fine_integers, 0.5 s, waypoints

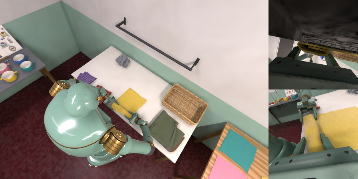R 346 -78 28, 0 92 -39, 100 0 1, 52. L 331 76 18, 0 -92 -40, 100 0 0, 73. Base. Camera -13 -366 1288, 43 29 -86, 64 -77 6
34603,-7753,2815,-14967,-15086,-9981,5175,33126,7596,1818,15039,15022,-9923,7288,0,0,0

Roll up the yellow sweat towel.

34002,-7769,2170,-14976,-15082,-9972,4294,32317,7590,1717,15040,15024,-9924,5824,-11,-2,0
